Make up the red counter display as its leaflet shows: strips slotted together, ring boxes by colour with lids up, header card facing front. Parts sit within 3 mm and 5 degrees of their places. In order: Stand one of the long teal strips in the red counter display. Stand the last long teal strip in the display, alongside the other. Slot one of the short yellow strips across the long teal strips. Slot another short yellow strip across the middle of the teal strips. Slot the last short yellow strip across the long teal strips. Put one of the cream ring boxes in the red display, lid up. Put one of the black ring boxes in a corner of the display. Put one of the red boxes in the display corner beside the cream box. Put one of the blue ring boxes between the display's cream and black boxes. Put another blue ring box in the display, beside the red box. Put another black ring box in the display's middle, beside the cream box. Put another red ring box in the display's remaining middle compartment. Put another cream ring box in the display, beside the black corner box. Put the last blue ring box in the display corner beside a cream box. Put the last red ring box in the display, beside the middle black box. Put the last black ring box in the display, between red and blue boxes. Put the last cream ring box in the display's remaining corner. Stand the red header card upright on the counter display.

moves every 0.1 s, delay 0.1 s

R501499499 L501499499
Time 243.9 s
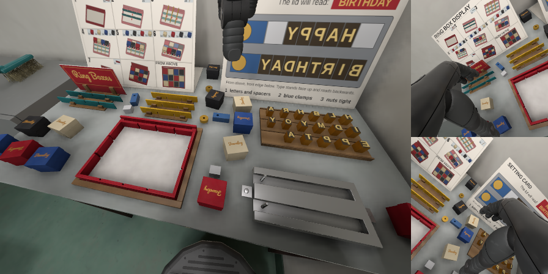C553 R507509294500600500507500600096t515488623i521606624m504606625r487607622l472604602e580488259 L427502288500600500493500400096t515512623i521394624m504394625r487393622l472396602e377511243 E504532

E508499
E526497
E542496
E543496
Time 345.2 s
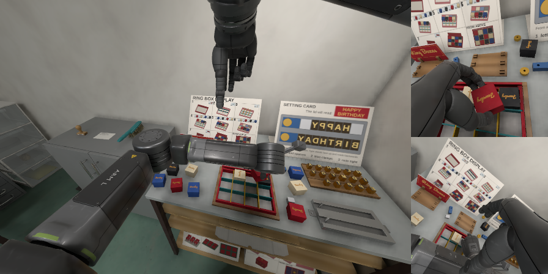C535 R511525329500600500525500597096t515488623i524605624m506606625r490540566l479539559e574501271 L551606341529595507524500403043t515484625i524425625m507425625r490457556l478458551e465561321 E515531

hold
hold
hold
hold
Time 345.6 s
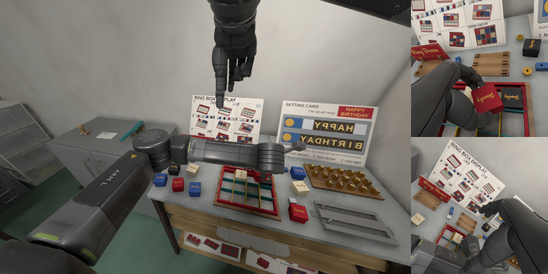C535 R511525329499600500525501597096t515488623i524605624m506606625r490540566l479539559e572501270 L550606340529596507524500403043t515484625i524425625m507425625r490457556l478458551e464561320 E515531

hold
hold
hold
R514503498t500504501i500493501m500496500 L493499503500504500500
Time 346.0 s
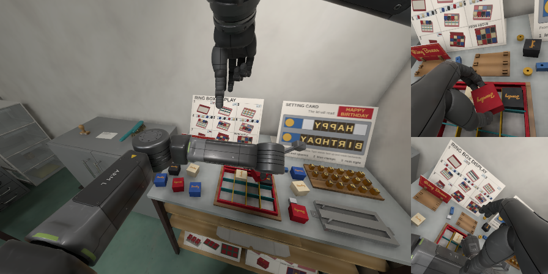C535 R511525328500600500525500597096t515488623i524605624m506606625r490540566l479539559e573501270 L550606340529596507524500403043t515484625i524425625m507425625r490457556l478458551e464561320 E515531

R529507496t500510501i500487501m500490500 L485499508500508500500
R544511495t500511501i500486501m500488500 L477500514500512500500
R553513495500501500500t500513500i500489500m500488500 L473501517500515500500
R557514495t500512500i500489500m500488500 L470501518500517500500
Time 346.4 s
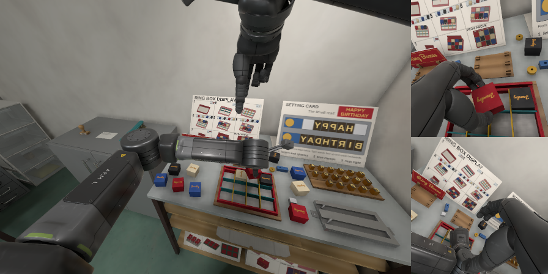C535 R524529327499600500525500597080t515498624i524591626m506595625r490540566l479539559e582503269 L544606344529596503512500401043t515484625i524425625m507425625r490457556l478458551e456561322 E515531

R557514494t500511500i500496500m500489500 L469501518500518500500e453499499
R557514494t500506500i500496500m500495500 L472502516500517500500e457498497
R558514494500501499500t500501500i500499500m501500500 L474503515501516499500
R558514495t500509500i500494500m500496500r500500499l500500499 L478506513500514499500
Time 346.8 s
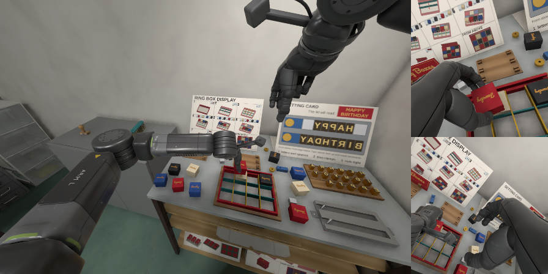C535 R547535326499600500526500597059t515510624i524584626m506584625r490540566l479539559e602511262 L532607351529596496488500401043t515484625i524425625m507425625r490457556l478458551e438561321 E515531

R557515495500501500500t500501500i500499500m500498500r499500500l501500500 L480509512500511500500
R557517495t500508499i500496499m500495499r500500499 L486513508500506500500
R556519494500501500500t500497500i500502500m500500499r500500501l500500501e531523471 L491515505
R554523494m500501500e527523471 L496510502
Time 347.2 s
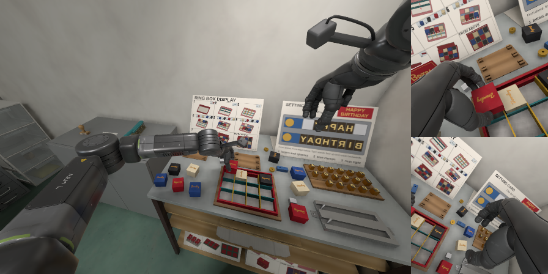C535 R570542324499600500527500596050t515515624i524580625m506581625r490540566l479539559e618520252 L525612355529595493475500403043t515484625i524425625m507425625r490457556l478458551e427563319 E515531

R551527495e525525471 L498503500500500500500
R547533495500501499500
R544537496
R537539496
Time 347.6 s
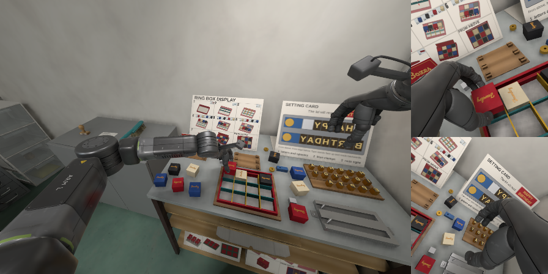C535 R591554323500600500528500596056t515512624i524582626m506583625r490540567l479539560e628530240 L524614356529596493475500403043t515484625i524425625m507425625r490457556l478458551e426565319 E515531

R530538497500501500500
R524537497
R519536498
R516537498
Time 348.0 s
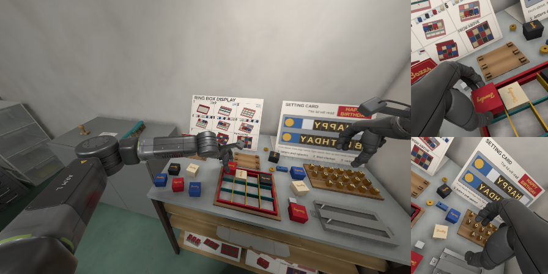C535 R603570322500600500529500596056t515512624i524582626m506583625r490540567l479539560e633540232 L524614356529596493475500403043t515484625i524425625m507425625r490457556l478458551e426565319 E515531

R513537498
R511538498
R509538498
R507540498e502510494
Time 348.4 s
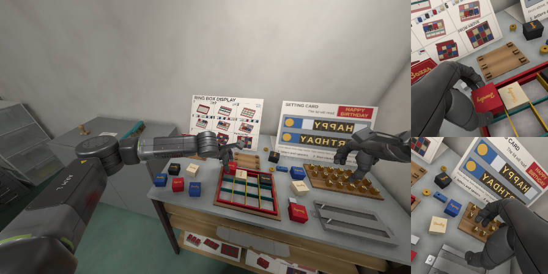C535 R609586322500600500529500596056t515512624i524582626m506583625r490540567l479539560e635547227 L524614356529596493475500403043t515484625i524425625m507425625r490457556l478458551e426565319 E515531

R505540499e501508496
R503539499
R501539499
R500534499 Li500504499m500506498
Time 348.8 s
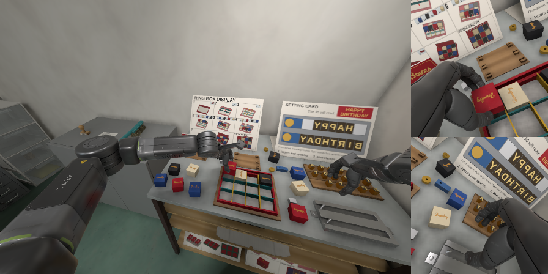C535 R611602321500600500529500596056t515512624i524582626m506583625r490540567l479539560e636551225 L525614356529596493475500403043t515484625i524425625m507425625r490457556l478458551e426565319 E515531

R499527499
R499515499
hold
hold
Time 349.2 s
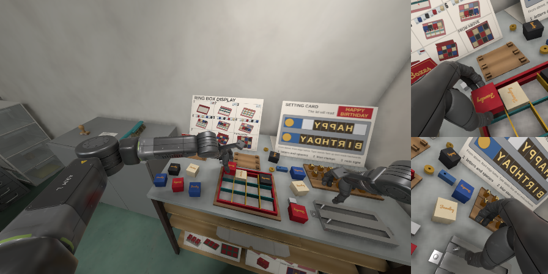C535 R611612321500600500529500596056t515512624i524582626m506583625r490540567l479539560e636555225 L524614356529596493475500403043t515484625i524425625m507425625r490457556l478458551e426565319 E515531

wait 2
R499498500
R498498501 L498500500
R497498501 L497500500
hold
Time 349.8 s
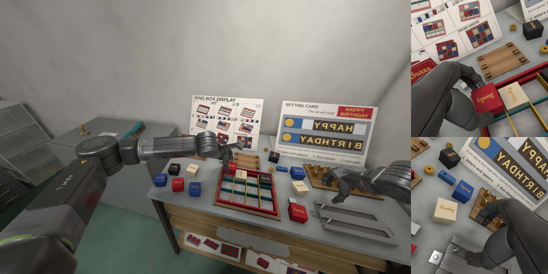C535 R611612322500600500529500596056t515512624i524582626m506583625r490540567l479539560e636555226 L524614356529596493475500403043t515484625i524425625m507425625r490457556l478458551e426565319 E515531

hold
hold
L497503498504499494500
L496508498507499489500
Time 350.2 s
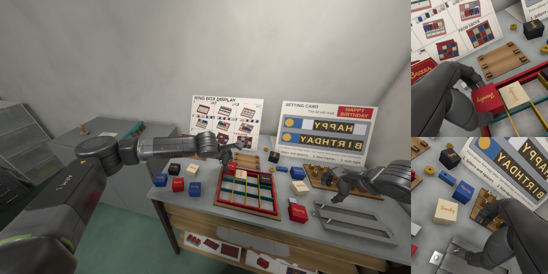C535 R611612322500600500529500596056t515512624i524582626m506583625r490540567l479539560e636555226 L524614356529595493475500403043t515484625i524425625m507425625r490457556l478458551e426565319 E515531

L493511497508499487500
L493509496506500488500
L494508495
L495507497500500499500
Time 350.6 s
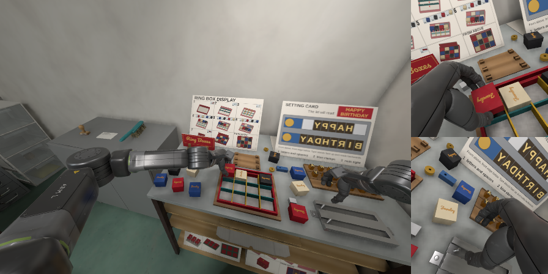C535 R611612322500600500529500596056t515512624i524582626m506583625r490540567l479539560e636555226 L523619355545589502477514404043t515484625i524425625m507426625r490457556l478458551e418573315 E515531

L500505500497500506500e509491505
L504504503494500511500
L507504503493500512500
L505505502494500510500t501493499i499503500m499504499
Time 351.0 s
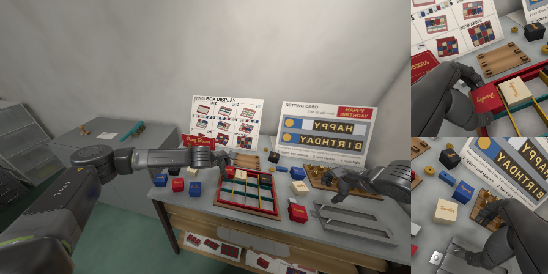C535 R611612322500600500529500596056t515512624i524582626m506583625r490540567l479539560e636555226 L523621356536593497476506403043t515484625i524425625m507425625r490457556l478458551e421571317 E515531

L502503501496500506500t500498500i500501500m500501500
Lt500501500i500499500m500499500
L499498499500500501500t500501500i500499500
Lt500501500i500498500m500498500
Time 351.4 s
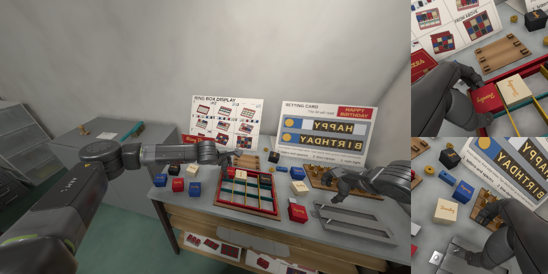C535 R611612322500600500529500596056t515512624i524582626m506583625r490540567l479539560e636555226 L524623356529595493476500403046t515485625i524424625m507424625r490457556l478458551e426568319 E515531

Lt500502500i500497500m500497500
Lt500504500i500496500m500496500
Lt500502500r500501502l500501501
Li500498500m500498500r500503503l501503503
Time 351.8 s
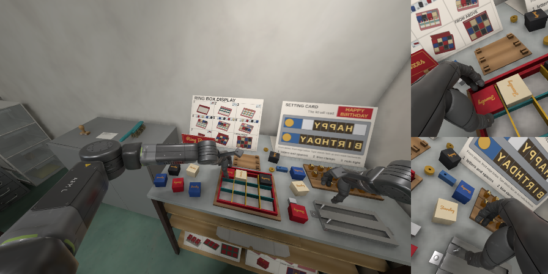C535 R611612322500600500529500596056t515512624i524582626m506583625r490540567l479539560e636555226 L524622356528596493476500403052t515488625i524421625m507421625r490457556l478458551e426568319 E515531

Lr500502506l501502506
L498497499t500499500r500501504l501502505
L495487499r500500503l500500502
L490476499t500501499i500498500m500498500r500500502l500500502
